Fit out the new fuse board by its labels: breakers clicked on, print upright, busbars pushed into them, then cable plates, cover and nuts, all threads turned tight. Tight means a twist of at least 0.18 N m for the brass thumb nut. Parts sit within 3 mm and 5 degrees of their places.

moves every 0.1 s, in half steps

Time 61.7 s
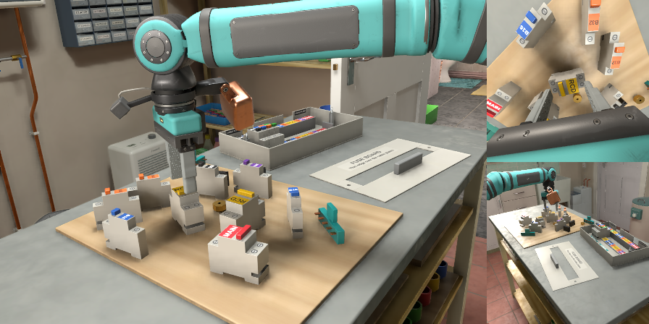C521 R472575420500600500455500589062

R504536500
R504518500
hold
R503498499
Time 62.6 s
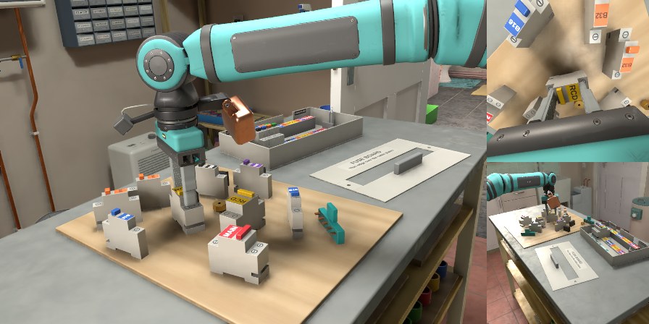C521 R472580420500600500455500589043

R503498502500500500460
R503498502500500500490
R504498500500500500490
R503486499500500500490
R503464499
R502432501
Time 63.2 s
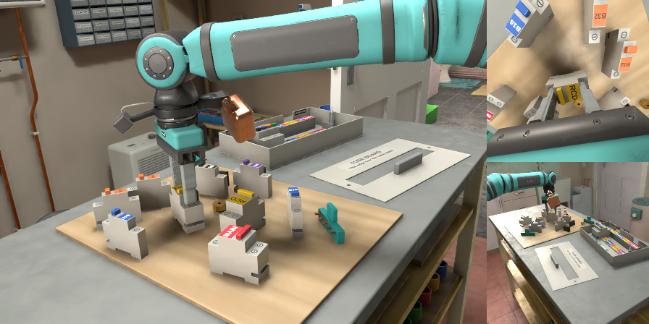C521 R472579420500600500455500589043

R505402503
R515394522
R530406553500496500500
R543430586500494500500
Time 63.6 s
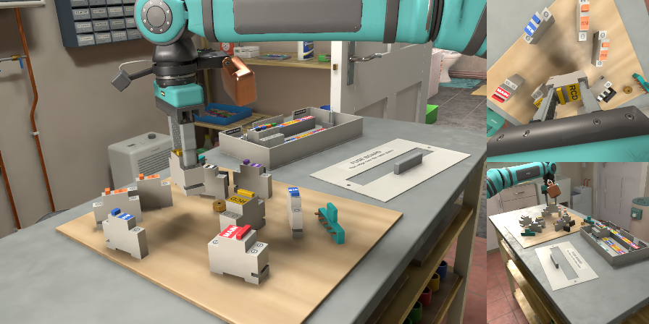C521 R474561424500600500454500589043

R553456606500494500500
R558476613500494500500
R560488614500494500500
R559494616500492500500
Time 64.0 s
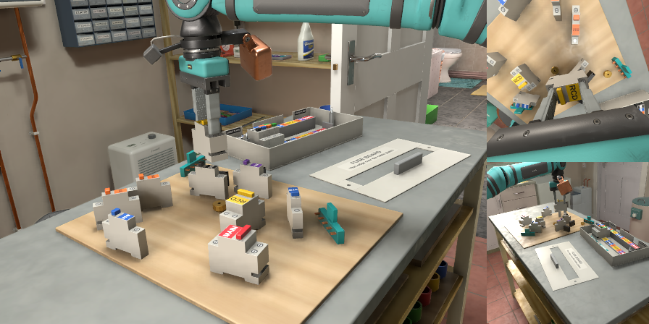C521 R484556444500600499450501587043

R559496616502492501500
R559496616502492501500
R559496616503494499500
R559496616501494498500
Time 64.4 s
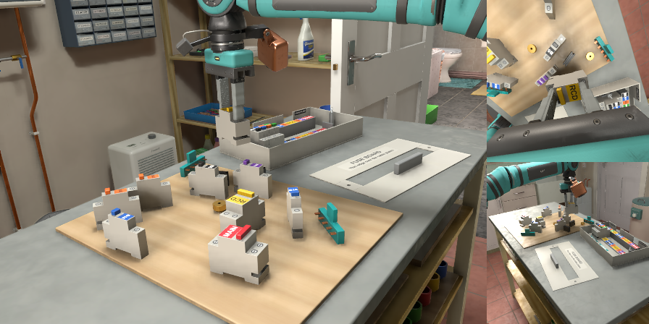C521 R494556465500600500446500584043

R559496616500494500500
R559496616500492500500
R559496616502492501500
R559496616503492499500
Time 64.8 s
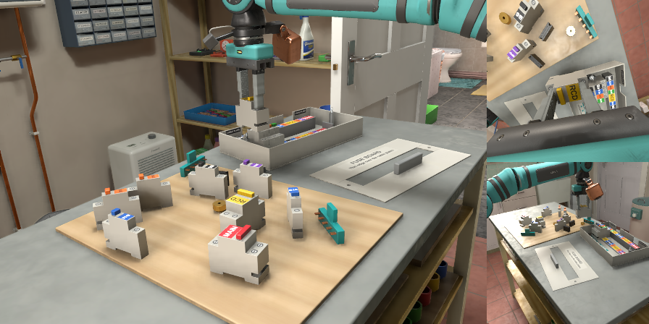C521 R505556487500600499442501581043

R559496616502494501500
R560498614500494500500
R559502616500494500500
R552508603500494500500
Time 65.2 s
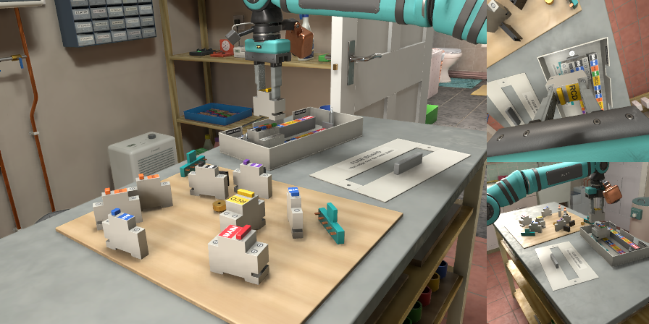C521 R515556508500600499439500579043

R543516579
R528522548501496498500
R513518521
R504512505
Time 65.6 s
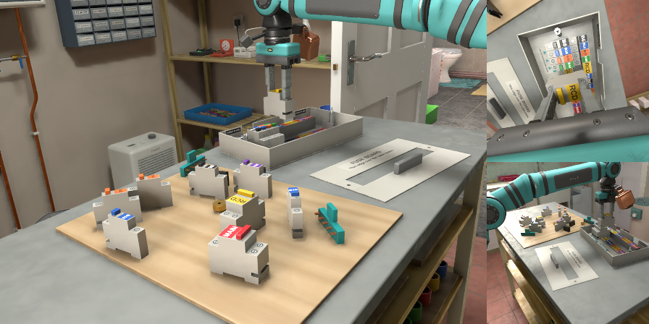C521 R521560520500600499436501577043

R501504498502500501500
hold
hold
hold
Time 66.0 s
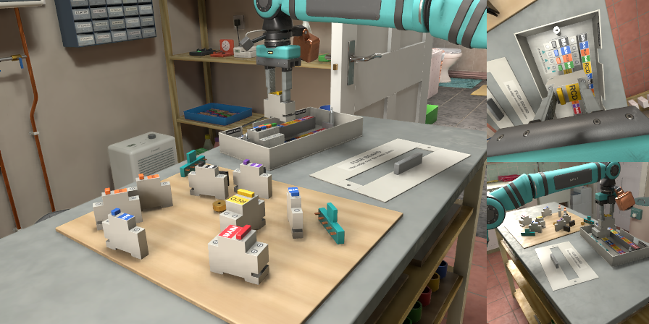C521 R521561520500600500436500577043

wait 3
R499496497
hold
hold
R502496497
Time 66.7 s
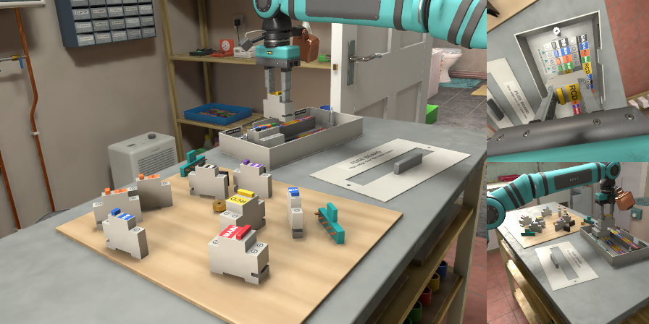C521 R521561520500600500436500577043

hold
hold
R501518498
R501540498
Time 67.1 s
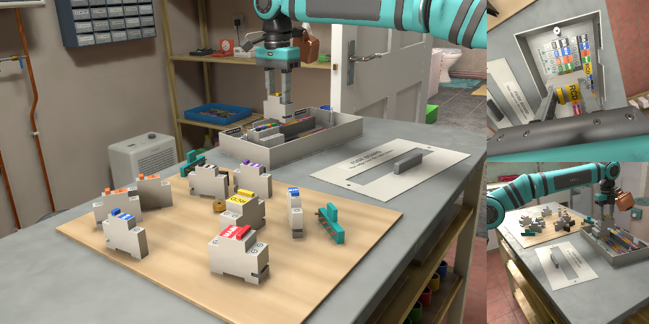C521 R521563519500600500436500577043

R501558498
R501560498
R499556497
R498550495
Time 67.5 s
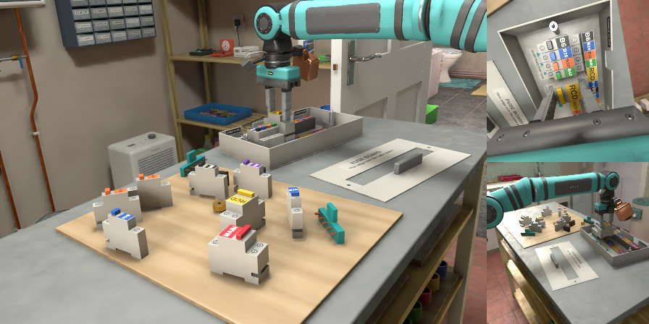C521 R520575519500600500436500577043

R498540496
R499530497
R501532498
R501536498
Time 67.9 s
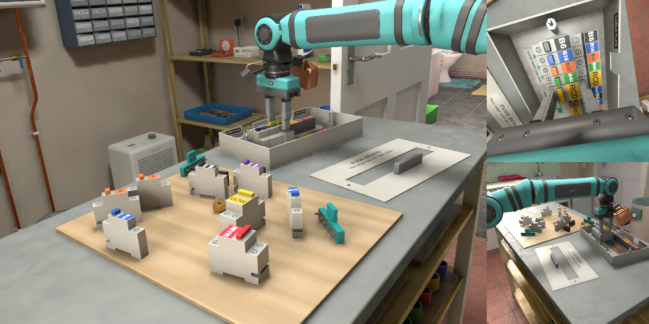C521 R520579519500600500436499577043

R501546498
R500550500497500498500
R500528500
R503504499
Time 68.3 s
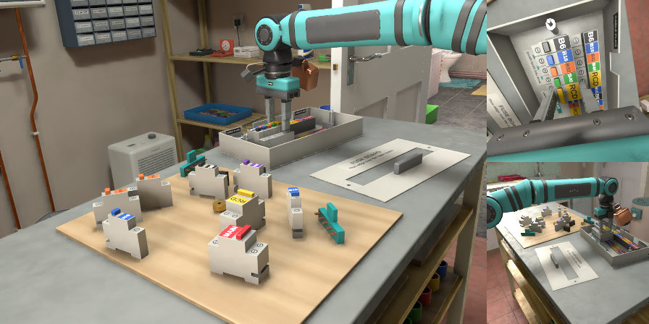C521 R520580519499600501436499577043

R503498499
hold
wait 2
R504474498
R504452498
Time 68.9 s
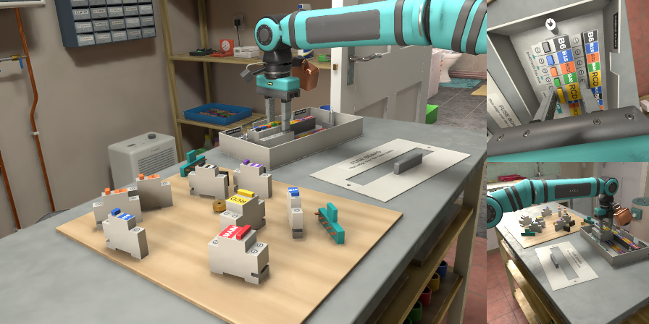C521 R520580519499600501436499577043

R504428498
R501424498
R500432500
R500438500
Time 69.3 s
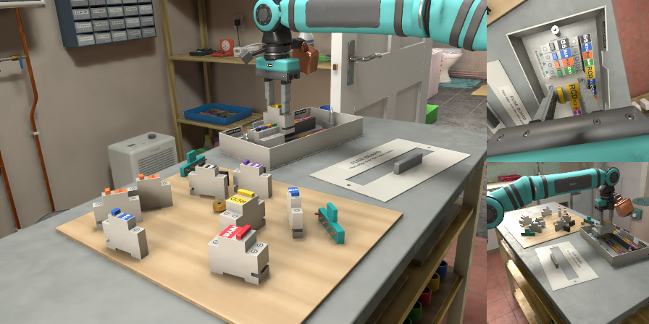C521 R520567519500600500436500577043

R503452499
R504470500
hold
hold
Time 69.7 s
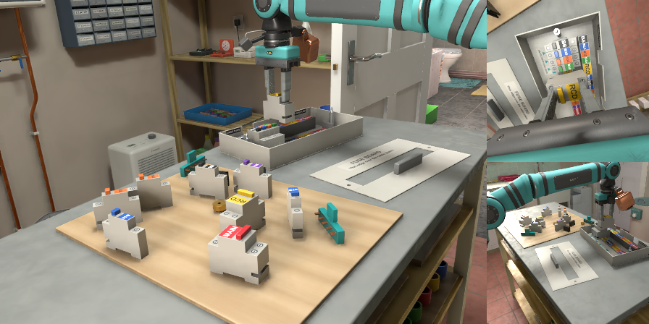C521 R521561519500600500436500577043

hold
R503514499502500501500
R503534499
R503554499502500501500
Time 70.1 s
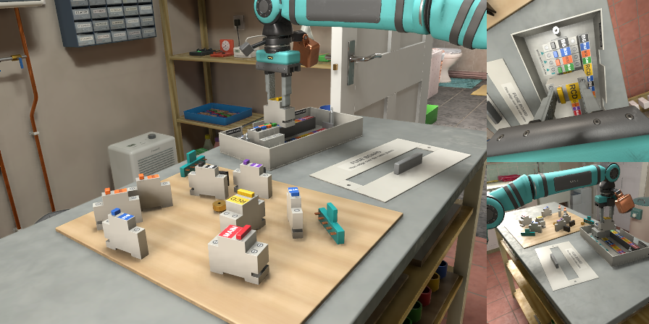C521 R521566519500600500436500577043

R500560500
R499556497
R499550497
R500538496
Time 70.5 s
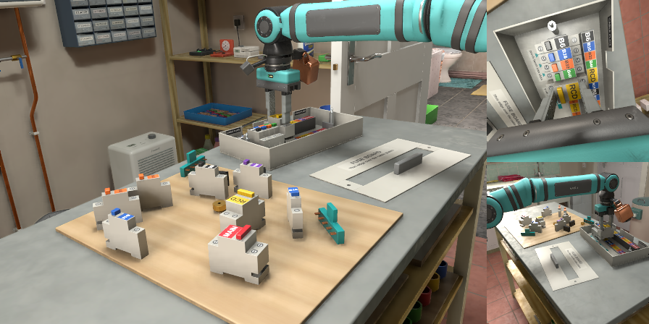C521 R520575519499600500436499577043

R501530498
R501530498
R501534498
R500540500
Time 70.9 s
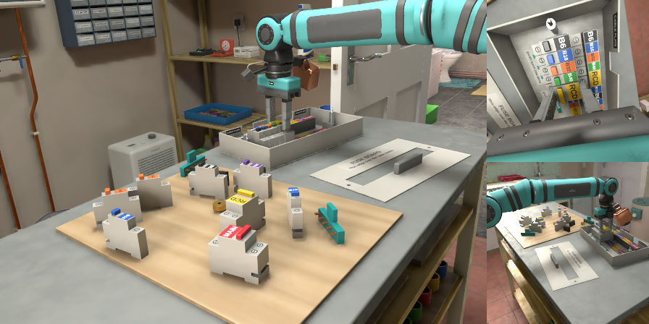C521 R520580519498600501436498577043

R500548500
R500550500
R502544501
R502520501
R502498501
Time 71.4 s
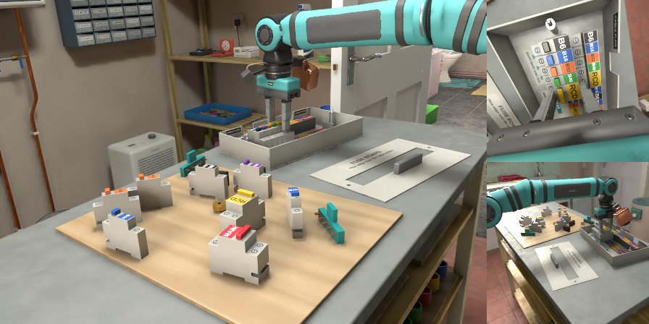C521 R520580519499600502436498577043

R502492501
hold
R503492499
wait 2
R503488499
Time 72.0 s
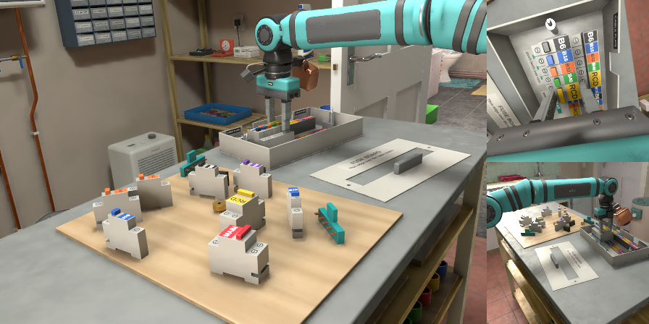C521 R520580519499600502436498577043

hold
R503486499
hold
hold
R503488499498500499518
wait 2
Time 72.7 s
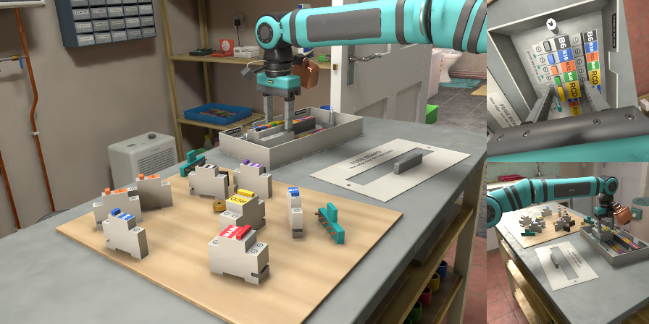C521 R520578519499600501436499577061

hold
R500486500
R501466498
R502450480500488500500
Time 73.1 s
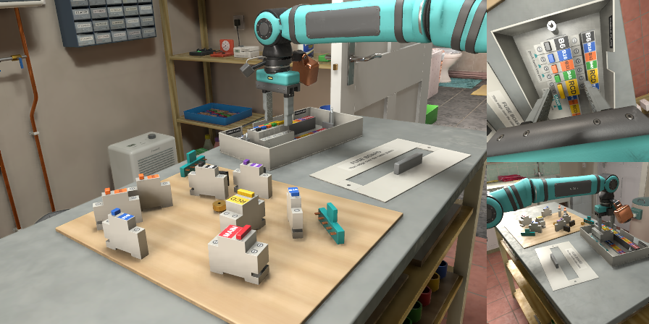C521 R520575519500600501436499577061

R502448448500468500500
R502454416500446500500
R502468395500432500500
R501484388500428500500
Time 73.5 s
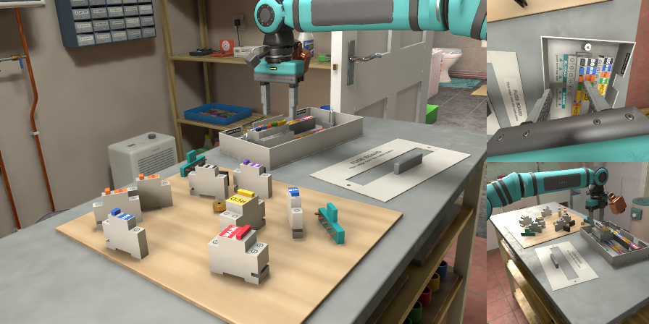C521 R520568504499600501414499551061

R499492387500426500500
R499494387500426500500
R500496385500424500500
R502498386500426500500
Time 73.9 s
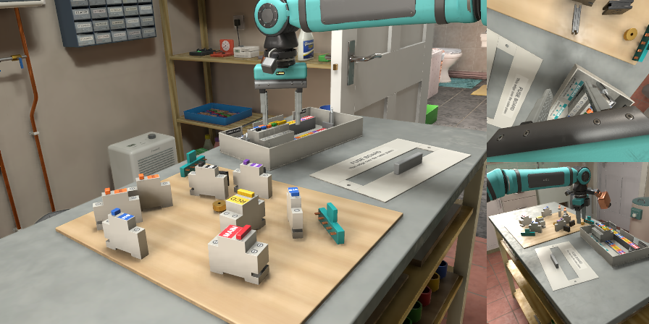C521 R520568483500600501400500505061

R502498386500426500500
R501498388500426500500
R501498388498426499500
R501496388498426499500
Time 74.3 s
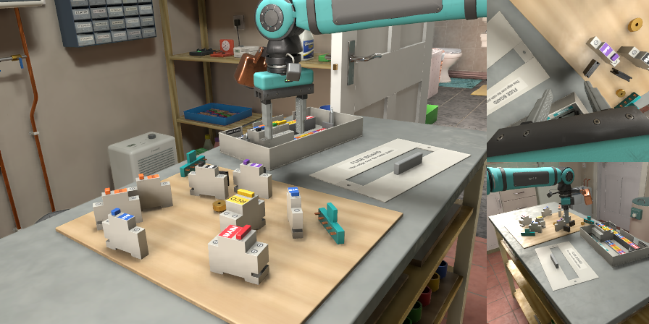C521 R520568463500600501409500459061

R501496388500426500500
R502496386500426500500
R502498386500426500500
R501498388498426499500
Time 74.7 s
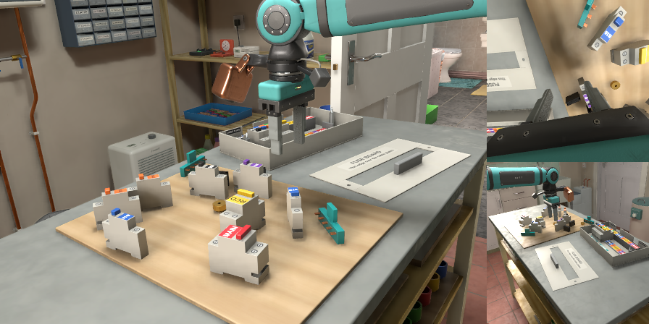C521 R519568442500600501438501421061

R501498388497426501500
R501498388497426501500
R501498388497426501500
R502502398498434499500
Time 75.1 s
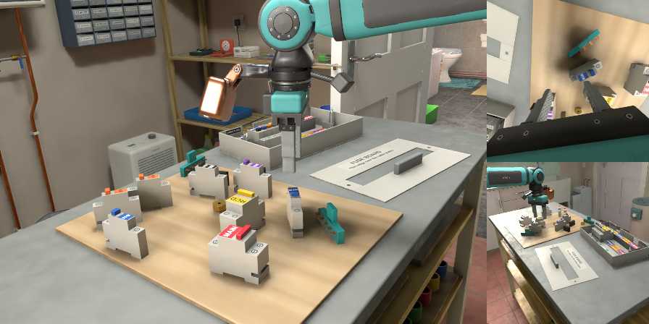C521 R519568421500600501481501402061

R501510420498446499500
R503514449498466499500
R502516476499484502500
R502510492499496502500
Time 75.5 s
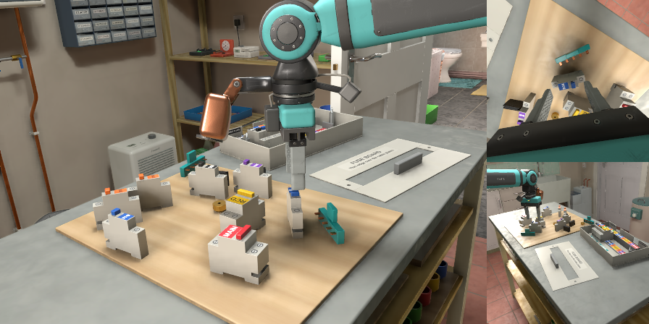C521 R519571413500600501502501400061

hold
hold
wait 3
R503498502
hold
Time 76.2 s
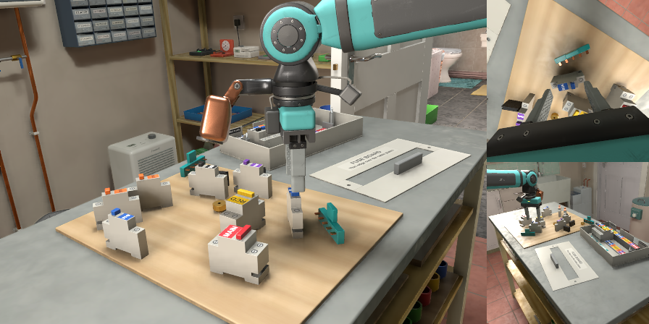C521 R519572413500600500502500400061

R503498502
hold
hold
R504518500
R506538501500498500500
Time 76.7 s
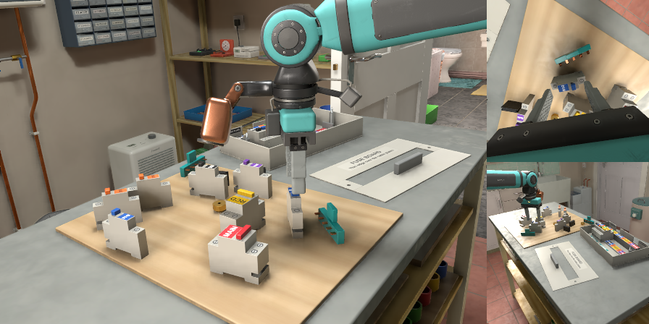C521 R520574413500600500502500400061

R504546500
R504536500
R503520499
hold
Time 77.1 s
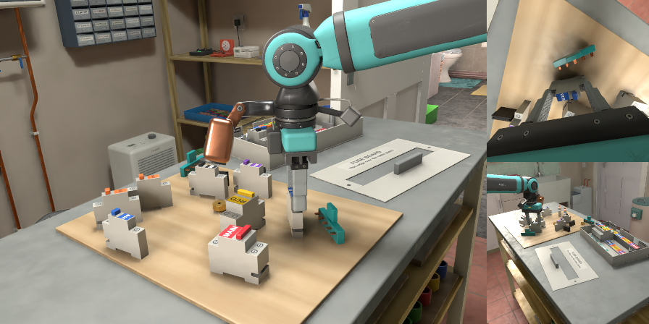C521 R520580413500600500503500400061

hold
hold
R504496500500500500460
R504496500500500500460
R502496501500500500460
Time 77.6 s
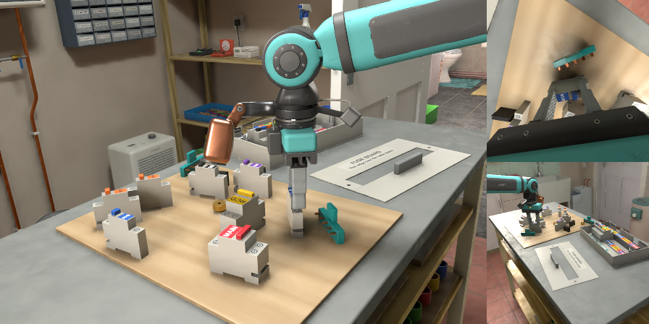C521 R520580413500600500503500400043

R502498501500500500490
R502494501500500500490
R503474499500500500490
R503448499
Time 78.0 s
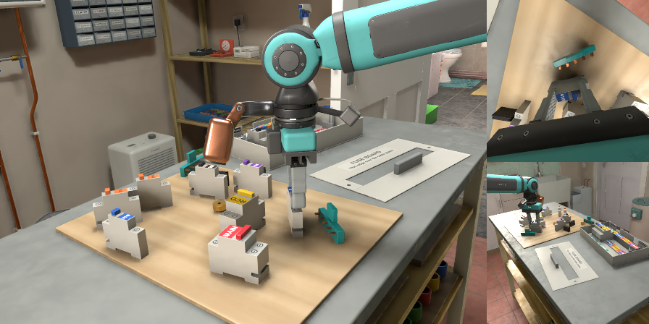C521 R520579413501600500503500400043

R503416502
R505396512499498502500
R505400544499494502500
R508420580500486500500
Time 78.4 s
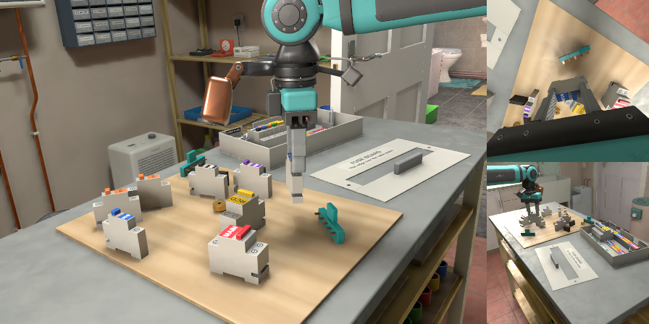C521 R520563415500600500504500400043

R507448610500482500500
R508470624500480500500
R510484629500478500500
R511492630503478499500
